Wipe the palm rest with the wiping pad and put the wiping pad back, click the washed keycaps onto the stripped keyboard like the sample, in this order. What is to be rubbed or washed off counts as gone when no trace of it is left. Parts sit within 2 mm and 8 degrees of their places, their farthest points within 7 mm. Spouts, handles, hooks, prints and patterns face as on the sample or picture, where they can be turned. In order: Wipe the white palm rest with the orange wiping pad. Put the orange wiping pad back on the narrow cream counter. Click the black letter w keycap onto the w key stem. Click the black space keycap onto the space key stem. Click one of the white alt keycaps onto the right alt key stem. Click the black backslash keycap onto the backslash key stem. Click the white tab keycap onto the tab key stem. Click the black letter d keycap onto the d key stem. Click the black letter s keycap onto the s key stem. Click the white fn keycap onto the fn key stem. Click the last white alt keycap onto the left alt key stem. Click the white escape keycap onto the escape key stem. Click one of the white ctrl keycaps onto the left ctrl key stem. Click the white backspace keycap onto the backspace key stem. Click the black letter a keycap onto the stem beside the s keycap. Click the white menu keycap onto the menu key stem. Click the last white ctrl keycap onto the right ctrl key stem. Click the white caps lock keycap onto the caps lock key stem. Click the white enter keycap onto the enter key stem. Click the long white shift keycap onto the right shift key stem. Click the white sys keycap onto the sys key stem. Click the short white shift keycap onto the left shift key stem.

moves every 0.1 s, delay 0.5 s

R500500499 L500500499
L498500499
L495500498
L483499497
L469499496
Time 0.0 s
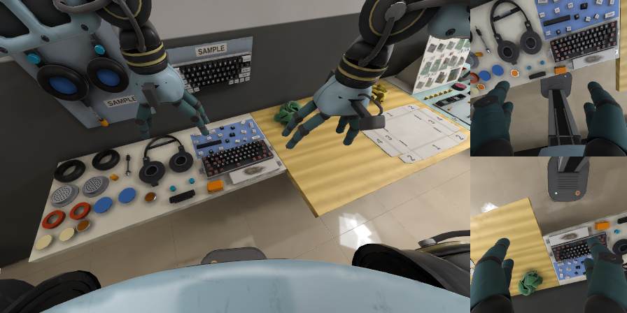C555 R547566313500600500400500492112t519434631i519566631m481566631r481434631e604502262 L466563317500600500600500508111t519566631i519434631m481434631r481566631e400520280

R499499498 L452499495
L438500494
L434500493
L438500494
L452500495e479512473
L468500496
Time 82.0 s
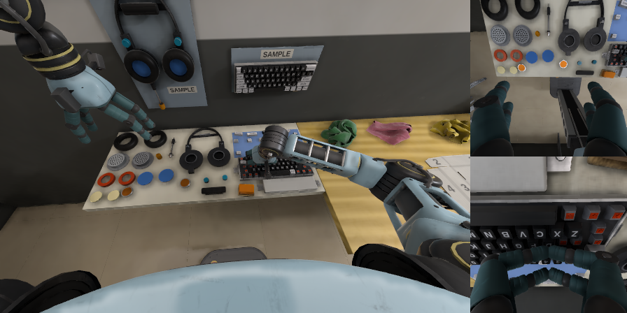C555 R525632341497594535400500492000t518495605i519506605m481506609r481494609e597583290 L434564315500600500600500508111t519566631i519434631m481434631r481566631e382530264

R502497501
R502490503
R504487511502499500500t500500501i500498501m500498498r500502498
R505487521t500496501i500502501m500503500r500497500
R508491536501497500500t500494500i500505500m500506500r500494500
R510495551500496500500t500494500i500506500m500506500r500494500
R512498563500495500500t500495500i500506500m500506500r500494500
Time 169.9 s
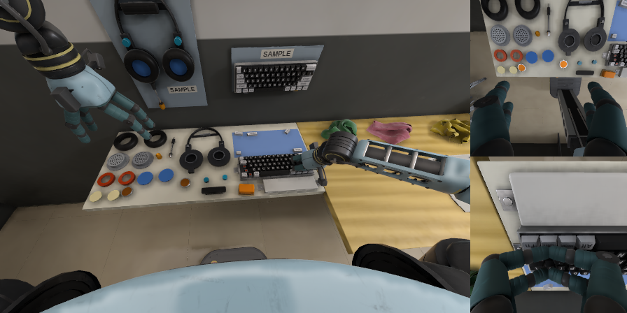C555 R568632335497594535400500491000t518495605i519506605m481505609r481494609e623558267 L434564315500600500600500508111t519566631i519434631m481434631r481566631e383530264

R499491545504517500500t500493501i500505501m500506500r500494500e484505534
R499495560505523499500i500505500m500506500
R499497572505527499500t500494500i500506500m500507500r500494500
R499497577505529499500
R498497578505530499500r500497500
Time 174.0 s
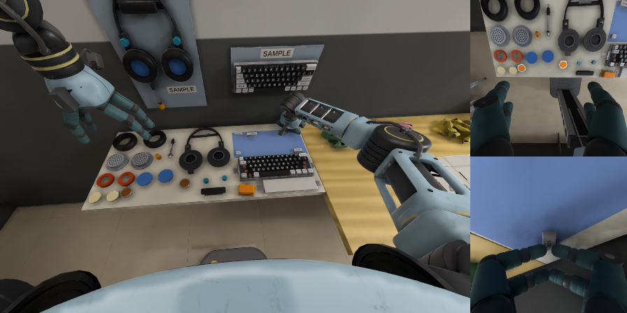C555 R567635390528588537421500561005t519490610i519511610m481507608r481494608e586568303 L434564314500600500600500508111t519566631i519434631m481434631r481566631e382530262

hold
hold
R498498497500497500500
R494497494500493500500
R484497487500483500500
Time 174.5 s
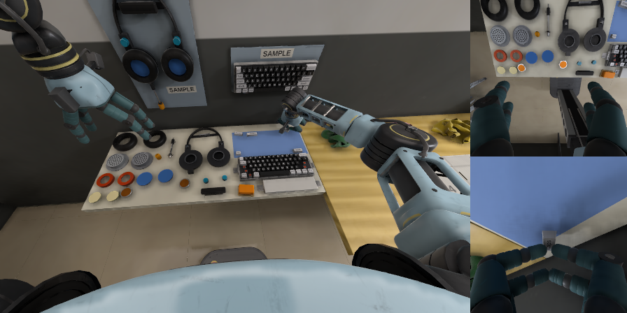C555 R567632390528588537421500561005t519490610i519511610m481507608r481494608e586567303 L434564314500600500600500508111t519566631i519434631m481434631r481566631e382530262

R473498479500472500500
R462496469500460500500
R453494462500451500500
R447491456499446500500e528492483
R444489453499443500500e522492486
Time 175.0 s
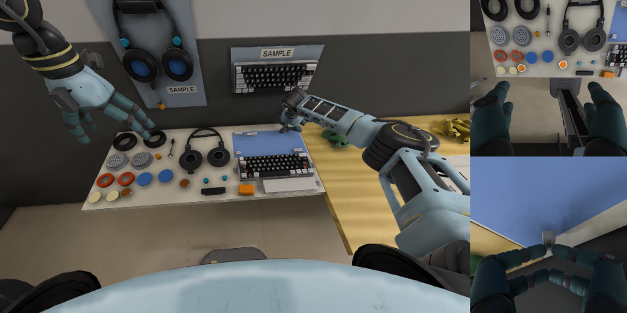C555 R565632389526588540416500555005t519490610i519511610m481507608r481494608e589567302 L434564314500600500600500508111t519566631i519434631m481434631r481566631e382530262

R443489451499442500500e518491488
R443491449499441500500e513494491
R444494447500441501500e507496495
R445496446499441501500
R446498445499441501500
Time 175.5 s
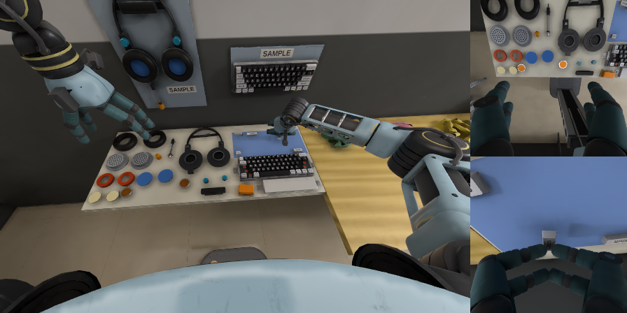C555 R546629375497588547400501493005t519490610i519511610m481507608r481494608e600565295 L434563314500600500600500508111t519566631i519434631m481434631r481566631e382530262

R448499445499442501500
R450500445499443501500
R454500448500446501500
R463500457500456501500
R473501467499467501500
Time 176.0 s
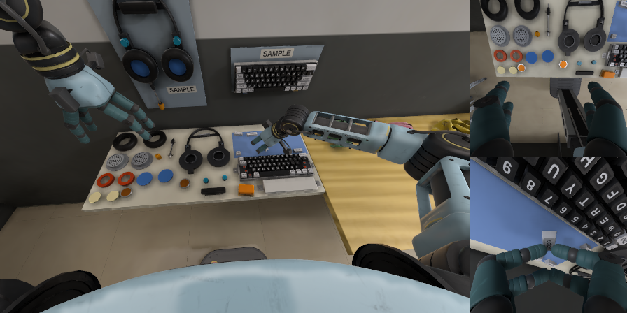C555 R523627354465589530437501422005t519490610i519511610m481507608r481494608e603563293 L434564314500600500600500508111t519566631i519434631m481434631r481566631e382530262

R485502480499480501500
R493502489
R498504495
R500506498500498500500
R500508499
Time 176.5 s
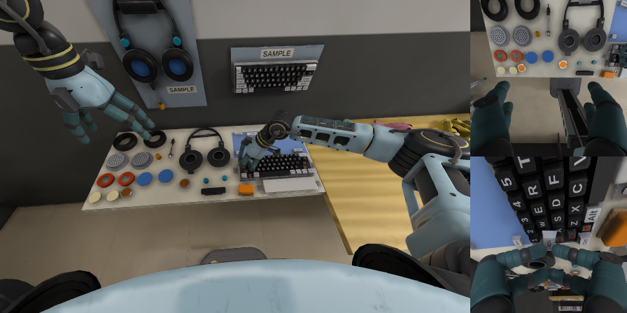C555 R505627334454589500501501400005t519490610i519511610m481507608r481494608e597565297 L434564314500600500600500508111t519566631i519434631m481434631r481566631e382530262

R500508499t500503498i500496498
Rt500501500i500499500m500499500r500501500
Rt500499500i500501500m500501500r500499500
Rt500496500i500503500m500503500r500497500
Rm500503500r500497500
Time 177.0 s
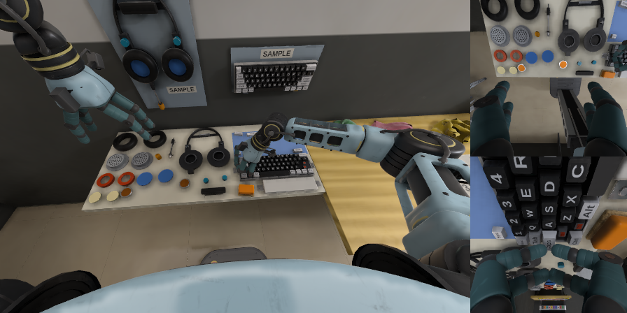C555 R503629332453588495510500400005t519490610i519511610m481507608r481494608e595566298 L434564314500600500600500508111t519566631i519434631m481434631r481566631e382530262

Ri500501500
hold
R501496499
R501493499
R501493499m500501500r500498500
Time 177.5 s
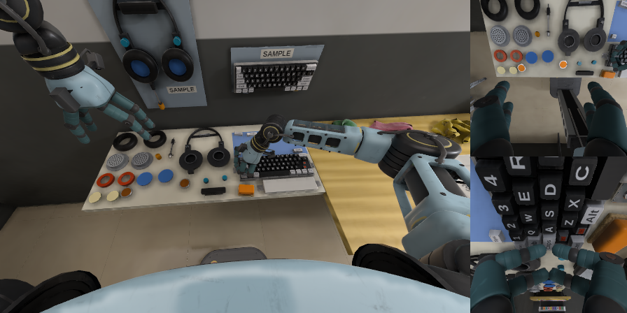C555 R503630332454588495510500401009t519488609i519513610m481509608r481491608e595567298 L434564314500600500600500508111t519566631i519434631m481434631r481566631e382530262

Rt500505500i500494499m500496501r500504501
hold
Rt500505500
Rt500505500i500495500m500496500r500504500
Rt500501499i500498499m500498499r500502499
R500502499t500503498i500496498m500495497r500505497
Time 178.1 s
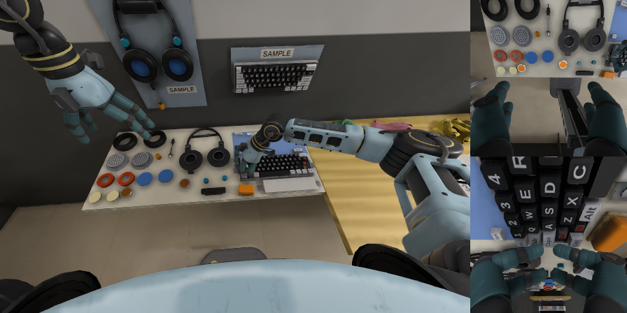C555 R503629332454588495510500401010t519487609i519513610m481510608r481490608e595567298 L434564314500600500600500508111t519566631i519434631m481434631r481566631e382530262

R500505498t500502498i500497498m500496497r500504497
R500509498m500496498r500504498
R500511499
R500512499
R500515499t500502499i500496498m500495496r500505496
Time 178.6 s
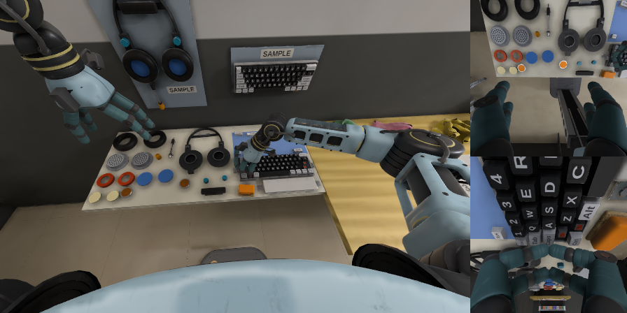C555 R503629332454588495510500401000t519493609i519507609m481506610r481494610e595567298 L434564314500600500600500508111t519566631i519434631m481434631r481566631e382530262

hold
R501513498i500497500
Rm500495497r500505497
R502512498
hold
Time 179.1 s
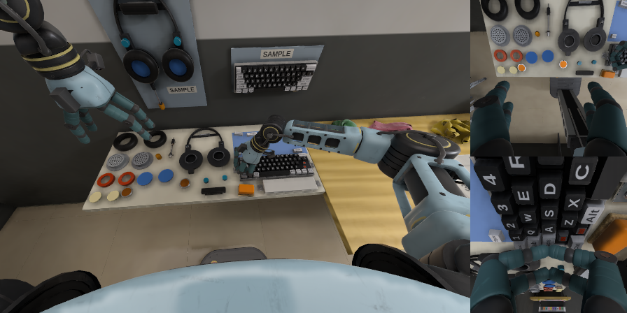C555 R503631332454589496510501401000t519494607i519506607m481506610r481494610e595568299 L434564315500600500600500508111t519566631i519434631m481434631r481566631e382530263

hold
R502509498
R502505498e502500499
R502498498
R502490500499501502500
R501487508499502502500t500500502i500499501m500497498r500503498
R498487520500503502500t500497501i500503501m500503499r500497499
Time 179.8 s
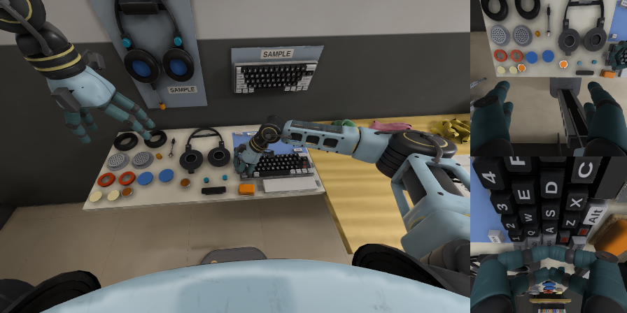C555 R503632333455589496510501401000t519494605i519506605m481506609r481494610e594568300 L434564315500600500600500508111t519566631i519434631m481434631r481566631e383530264

R496491537500506501500t500495501i500506501m500506500r500494500
R494495553500508501500t500495501i500506501m500506500r500494500
R494498565500510500500t500495500i500506500m500506500r500494500
R494499572501511500500
R494499574501512500500t500498500i500502500
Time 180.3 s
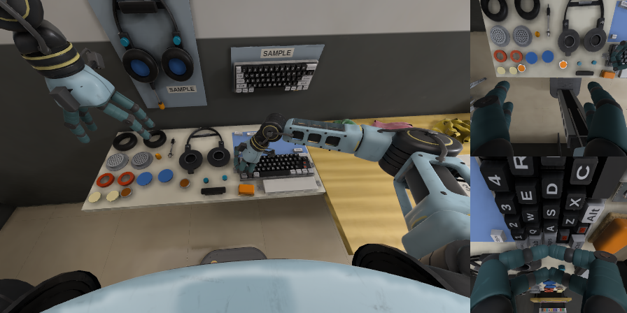C555 R503629333454589496509500400000t519493608i519506608m481506610r481494610e594566299 L434563315500600500600500508111t519566631i519434631m481434631r481566631e382529262

R493499573502512500500
R494501565506511501500
R495503554510510501500
R498507537510507501500
R499510522508505500500
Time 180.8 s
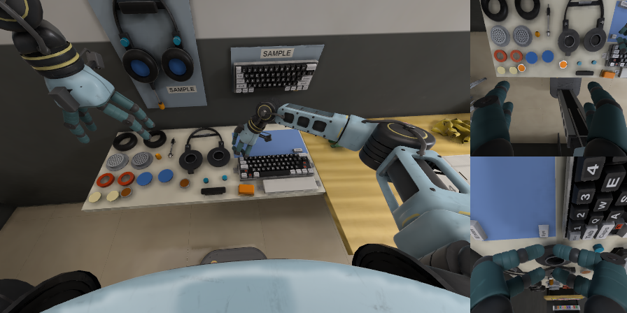C555 R501627354453589499499499400010t519487609i519513609m481513609r481487609e584566304 L434564314500600500600500508111t519566631i519434631m481434631r481566631e382530262

R501509510
R501507504503501500500
hold
hold
hold
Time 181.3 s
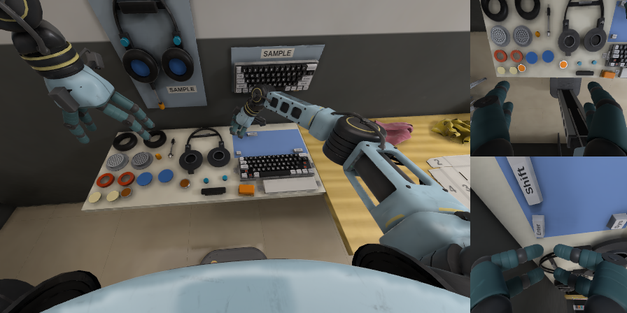C555 R499629380453587513485506401012t519486609i519514609m481514609r481486609e564567308 L434564314500600500600500508111t519566631i519434631m481434631r481566631e382530262

hold
R501505499500501500500
R501510499
R501513499
R501512499
